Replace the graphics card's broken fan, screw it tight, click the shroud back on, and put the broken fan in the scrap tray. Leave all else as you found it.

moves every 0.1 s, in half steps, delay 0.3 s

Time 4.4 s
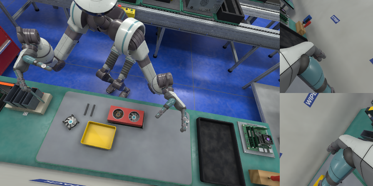C560 R395656351575517436434526429119t521486652i530630654m506630655e356746448 L563666302456509411410497544119t521513652i530370654m506370654e571764415

hold
R500498500 L500498500
R500490500e500490500 L500490500e482498489
R501480502e502480501 L500480500e467494480
R501470502e503472503 L500472500e463486480
R501464502e504464505 L501466502e468478482
R500456500e503456503 L501456502e469468480
R500450500e502450501 L500448500e472462475
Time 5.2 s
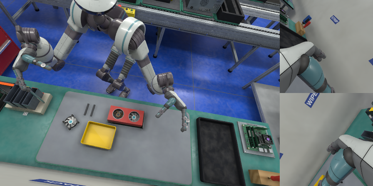C560 R395652351575517436434526429119t521486652i530630654m506630655e356742448 L563662302456509411410497544119t521513652i530370654m506370654e567762411

R500444500e499446496 L499442498e476456469
R500446500e499448496 L498446499e478458475
R500448500498500501500e499450498 L498450501500500500500e480458481
R500452500e501454502 L500454500e481462485
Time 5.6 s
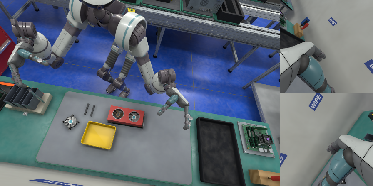C560 R395643351575517436434526429119t521486652i530630654m506630655e356732448 L563653302456509410410497544119t521513652i530370654m506370654e561755406

R500456500e501456504 L500456500e480462489
R500458500e503456503 L500458500e481462491
R500456500e502454501 L500456500e480460489
R500456500e501454504 L500456500e480460489
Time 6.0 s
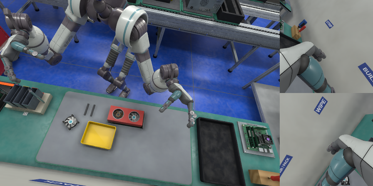C560 R395632351575516436434525429119t521486652i530630654m506630655e356722448 L563642302456508410410497544119t521513652i530370654m506370654e557746402

R500454500e501452502 L500454500498500501500e480458489
R501454502e501454502 L498454501e483458491
R501456502e503456503 L500456500e483458491
R500456500e503454503 L500454500e480456489
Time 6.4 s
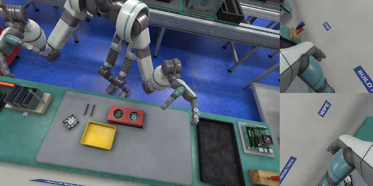C560 R395623351575516436434525429119t521486652i530630654m506630655e357713449 L563634302456508410410497543119t521513652i530370654m506370654e553738400

R500456500e504454505 L500456500e478456490
R500456500e502454508 L500458500e477456494
R501456502e503452510 L501458502e477456494
R501452502499500502500e504450507 L501452502e477452492
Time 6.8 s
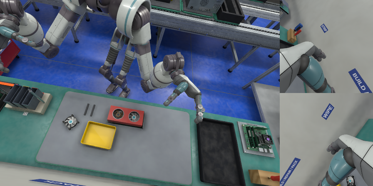C560 R395613351575516436434525429119t521486652i530630654m506630655e357703449 L563624302456507410410497544119t521513652i530370654m506370654e549729397

R501452502e505450509 L500452500e475452493
R500454500e505450511 L500456500e472452496
R500456500e506450515 L500458500501500502500e470452498
R501456502e509450516 L499454502e468450499
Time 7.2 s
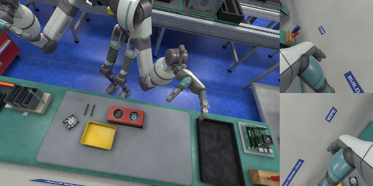C560 R395604352575517436434524429119t521486652i530630654m506630655e358693451 L563614303456507410410497543119t521513652i530370654m506370654e545719396

R501456502e511450518 L499454502e467450501
R500456500e512450519 L500456500e463448502
R500458500e513448521 L500458500e461448503
R500462500e513450523 L498460499e457448504
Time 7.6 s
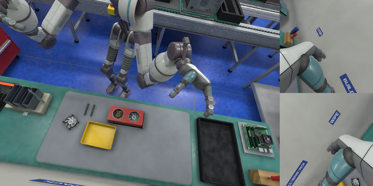C560 R395594352575517436434524429119t521486652i530630654m506630655e360683454 L563605303456507410410496543119t521513652i530370654m506370654e538709395

R499470498e516454527 L498466499e455450509
R498480499502500499500e518460532 L498474499e453452518
R498490499e516472527 L499484498501500498500e460464512
R497500497501502498500e510488514 L499496496e468480503
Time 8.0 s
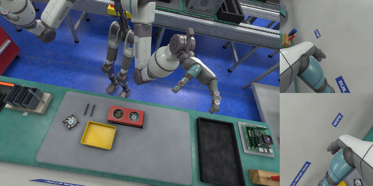C560 R395585352575517436434524429119t521486652i530630654m506630655e363673459 L563596303456507410410496543119t521513652i530370654m506370654e530698396

R498512494504502499500e505502503 L497508497e482496497
Re499500496 L499500498500500500500e494498493
L500494500
hold
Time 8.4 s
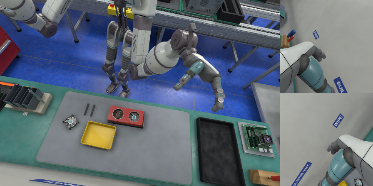C560 R395585351575517436434526429119t521486652i530630654m506630655e365670463 L563595302456509410410497543119t521513652i530370654m506370654e523694399

hold
B500500503
B500501513
B500502529
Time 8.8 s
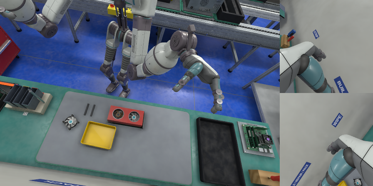C560 R395585351575517436434526430119t521486652i530630654m506630655e365670463 L562595302456509410410497543119t521513652i530370654m506370654e522693398

B499503546
B499503559
B499504568
L502498501 B499504573
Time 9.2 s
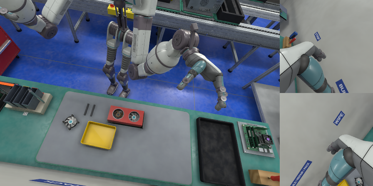C560 R405585345580517442439526425119t521486652i530630654m506630655e368669454 L576595308463509407407497537119t521514652i530370654m506370654e530693401

B498504574
B498503570
R499498502 B499503562
L499498502500500500500 B500503550
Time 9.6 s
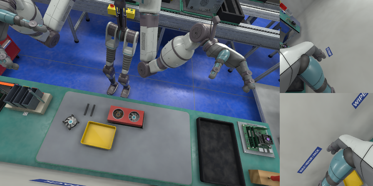C560 R434585333589517457454526415119t521486652i530630654m506630655e380669431 L609595327480509402402497520119t521514652i530370654m506370654e549693412

B500502535
B500501519
hold
R496498501499500498500
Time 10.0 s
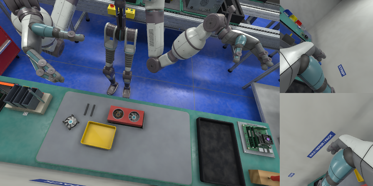C560 R463585327594517472468526409119t521486652i530630654m506630655e391669416 L636595350496509400400497504119t521514652i530370654m506370654e561693422

hold
hold
hold
R502500499
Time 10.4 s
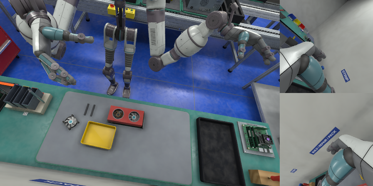C560 R466585326595517474470526408119t521486652i530630654m506630655e392670415 L638595353498509400400497502119t521514652i530370654m506370654e562693423

L500500500i498500500m500510500
Li496500500m500537493
Li493500499m501565468
Li494500499m502562450
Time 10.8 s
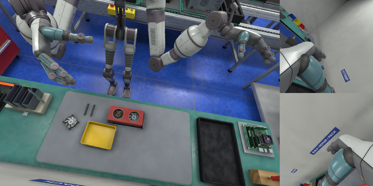C560 R466585326595517474470526408119t521486652i530630654m506630655e392670415 L639595353498509400400497501119t521514652i530370654m506370654e562693423

Lm503537448
hold
Li499500500
Lm500501496
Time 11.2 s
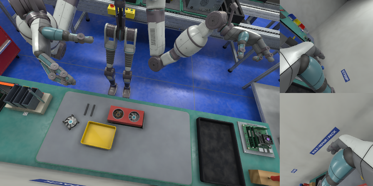C560 R466585326595517474470526408119t521486652i530630654m506630655e392670415 L639595353498509400400497501088t521514652i523371653m507440616e562693423

hold
hold
hold
R504512499501500502500 L486510496503506497500t500497501i500510502e518514534
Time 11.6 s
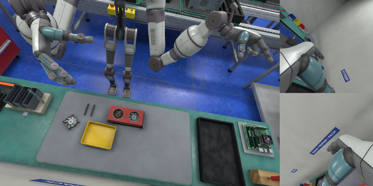C560 R466585326595517474470526408119t521486652i530630654m506630655e392670415 L639595353498509400400497501085t521514652i522371653m508446593e562693423

R508526500500498506500 L469524488506512492500t500494501i500513502e534526567
R515542500498496509500 L451540481509520489500t500491501i500515501e526532580
R520550498497496511500 L437548477511528486500t500489500i500512500e509528572
R524562495498496513500 L427552471510532485500t500489500i500511500e501524568
R523574493498494515500 L422558469512532484500t500489500i500510500
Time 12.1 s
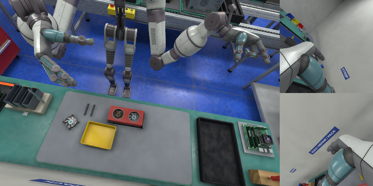C560 R468590326595520475471525408119t521486652i530630654m506630655e391671417 L633600351491513401400501509073t522508653i522384655m508446593e566697434

R526578495499494517500 L422560469514532483500t500489500i500511500
R526574497499494517500 L422556469514534483500t500489500i500511500
R529576498499494517500 L422558469514534483500t500489500i500511500
R528576496499494517500 L422558469514534483500t500489500i501511500
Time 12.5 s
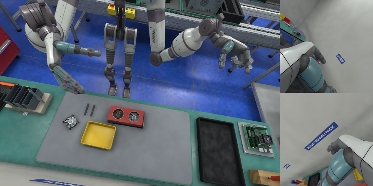C560 R473604325593529478472520406119t521486652i530630654m506630655e391676422 L616611345473524407405511531052t522494653i522397654m508446593e566702447

R526576495499494517500 L421558467513534482500t500489500i501511500
R526574495499496517500 L421558465511534482500t500490500i501511500
R526576497498496515500 L419558465514534483500t500490500i501511500
R528576496498494515500 L420558467514534483500t500490500i501511500
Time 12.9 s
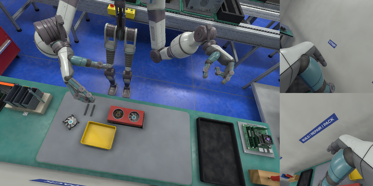C560 R478619325590539481473516405119t521486652i530630654m506630655e390679426 L602622339458536417415516550035t522483653i522409655m508446593e570703456

R528576496499494517500 L421556467514534483500t500490500i500504500
R528574496499494517500 L419556465514534483500t500490500i500504500
R528576496499494517500 L418558463514534483500t500490500
R526578497499494517500 L418558463513534482500t501493498i502511497m500500498
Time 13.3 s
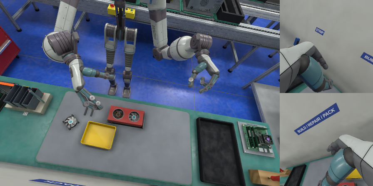C560 R484637323585550484476511404119t521486652i530630654m506630655e391682430 L583636332444551434434520572015t522469653i524423655m508446593e576702460

R526576497498494515500 L417558464513532482500t500501500i500501500m501500500
R528572496498496515500e502506508 L417556464514532483500t499500500
R528574496498496515500e506506505 L417556464514534483500t500496499i500501500m501500500
R528570496498494515500 L418556463512534484500t502479494i503519493m500500497
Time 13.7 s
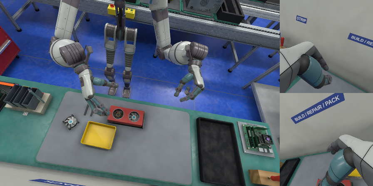C560 R488651323580559487478508403119t521486652i530630654m506630655e392684432 L568648326439562451452520586003t522460652i524428653m508446592e583699457

R530572495498494515500 L420560467512532484500t500499500i500499500m499500500
R530566495498496513500 L423560471514532483500t500499500i500501500m499500500
R532564495498496513500 L426562476513532482500t500498500i500501500m500500496
R532562495498496513500 L432566482513534482500t500503501i500497501m500500501
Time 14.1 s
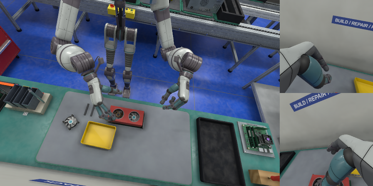C560 R494666322573567489481505402119t521486652i530630654m506630655e394685433 L551660320438573472475515596000t523452650i526436651m509446591e587695449

R532556495499496511500 L443570490512532484500t500505502i499493502e501484462
R530550497498498509500 L453568495511530486500t499506502e497488468
R524538497498498509500 L464556498509522487500
R516530499 L475538501505516490500
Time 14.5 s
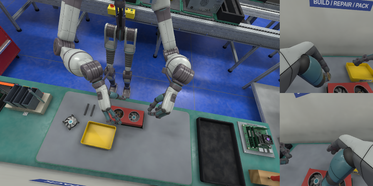C560 R500680321567573490484501401119t521486652i530630654m506630655e398687433 L536674316444583494499507600000t522455652i525431653m508446591e590691440

R508512498 L487518500503508495500
hold
L500498500
hold
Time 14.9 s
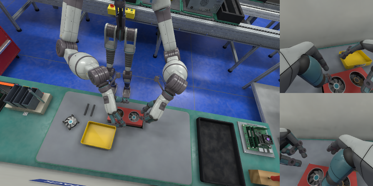C560 R505688320564576491485500401119t521486652i530630654m506630655e401688433 L530686317451587507514500599003t521459653i524425655m508446593e589690436

R501502502t500501501i500499501m500498500 L498502501t500498500i500501500
R501510504t500505501i500495501m500495500 L488512503501500498500t500494500i500504500
R504518507 L476526511500500494500
R505532509t500505501m500499500 L459540518499500490500t500495500i500505500
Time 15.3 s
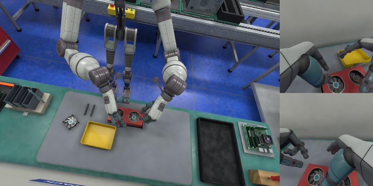C560 R505688320564576490485500401119t521486652i530630654m506630655e401688433 L530685317451587507514500599003t521459653i524425655m508446593e589690436

R506540513t500515503i500495501m500496500e497510520 L450550521499500488500t500496500i501505500
R504542513498500501500t500501500i500505498m500498500 L459554516500500492500t500496500i501505500
R503538510t500504501i500504499m500497500 L476552509t500496500i501505500
R502538506t500512502i500499500m500495500 L493548504499500498500t501491497i502510497m500500499
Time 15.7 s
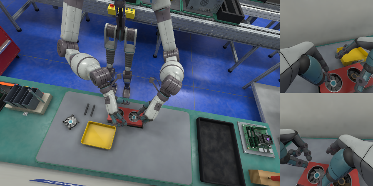C560 R506693322564576491485500401111t521492653i530619656m506626654e402690436 L524692319455589507514499599000t521453653i524430655m508446593e586692439

R502534501t500496499i500507498m500501500 L499544502t502476490i504524489m500500496
R502530499t500498500i500505499m500499500 L500534500t503470487i505530486
R500528500t500505500i500501499m500497500 L500526500t502478492i503522491m500500496
R498526501t500494499i500506498m500501500 L500522500t501486495i501514495m500500496
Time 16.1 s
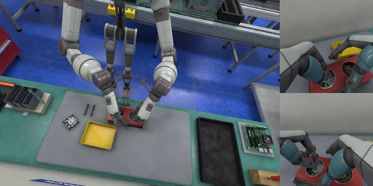C560 R506701324564576490485499401093t522504656i529614658m506621654e402692440 L520703321458591507514499599000t522449653i526435655m508446592e584695443

R500522500m500503500 L500524500t501494498i501506498m500500496
R500516500t500488497 Lt500500499i500501499m500500496
R501508498t500495499 L498526501t501486493i503516493m500500496
Lt502473485i506531484
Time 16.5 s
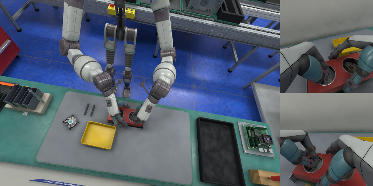C560 R506706324564576490485499401101t522499655i529620656m506621655e402693442 L520706321458591506514500599000t521448653i525435655m508446587e584695444

Lt504463479i508540477m500499497
Rt500501500 Lt504463481m500499497
hold
R500498492 Lm500499498
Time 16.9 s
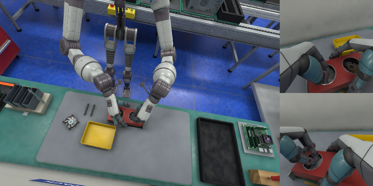C560 R506707324564576490485499401113t521491653i529624655m506624654e402693442 L520706321458590507514499599000t522448651i526435654m508446583e584695444

R499498490 Li509539478
Lt506463481
R500498494
hold
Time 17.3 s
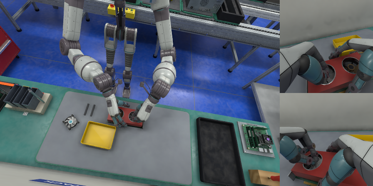C560 R506707324564576490485499401112t522492653i529624655m506624654e402693442 L520706321458591506514500599000t521447651i525435654m508444579e584695444

Lt506462481i509540477
Rt500502500i500499500m500498500
Rt500506500i500495500m500494500
Rt500509500i500492500m500491500
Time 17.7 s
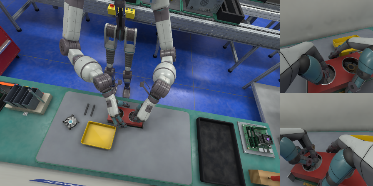C560 R506707323564576490485499401112t522492653i529624655m506624654e402693441 L520706321458591506514500599000t521446651i525434655m508444579e584695444

Rt500510500i500490500m500489500 Li509541477
Rt500510500i500490500m500489500
Rt500511500i500490500m500489500 Lm500500499
Rt500508501i500497501m500498500
Rt501526500i500487501m500493500
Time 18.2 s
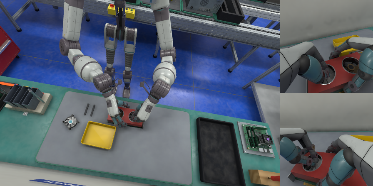C560 R506707323564576490485499401092t522502653i529615655m506614654e402693441 L520706321458591507514500599000t521446652i525434655m508444579e584695444

Rt502542497i500476500m500487499
Rt502546495i500472499m500485499
Rt502545494m500483498
R500496494i500472498
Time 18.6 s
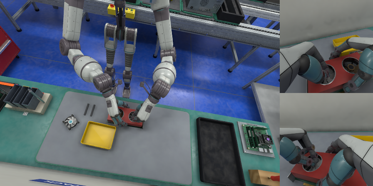C560 R506707323564576490485499401089t522504654i529613655m506613655e402693441 L520706321458591507514499599000t521446652i525434655m508444578e584695444

R500492494
R500486494
R501482496
hold
hold
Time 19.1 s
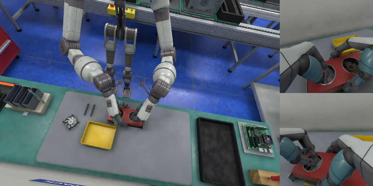C560 R506705323564576490485499401087t521504654i529612655m505613655e403693441 L520706321458591507514499599000t521446652i525434655m508444578e584695444

hold
R499504496
hold
hold
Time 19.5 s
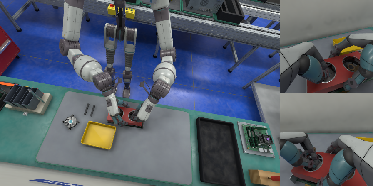C560 R506704323564576490485499401087t521505654i530612655m505613654e403692441 L520706321458591507514500599000t521446652i525434655m508444578e584695444

R499504496
R499506498t504545494
hold
hold
hold
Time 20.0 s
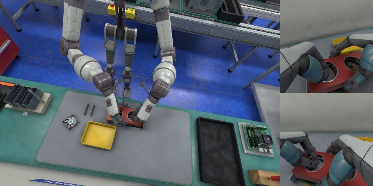C560 R506704323564576490485499401087t521505654i530612655m505613654e402693441 L520706321458591507514500599000t521446652i525434655m508444578e584695444

R501504496 L499506498
L499486498
L499452498
R499494498 L502418499
R500478500 L511408501502500506500e506484469
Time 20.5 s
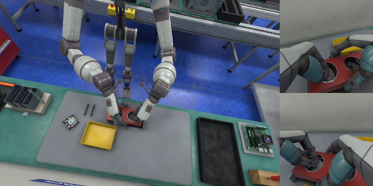C560 R506705323564577490485499401087t522504654i530612655m506612654e402693441 L520704321458591507514499599000t520446652i525434655m508444578e584695443

R501464498e495488483 L523418500504500513500
R510458478 L538442495505500526500
R517462451 L550466492505500532500
R530480425 L554484492506500534500t506466482i508538479m500500499
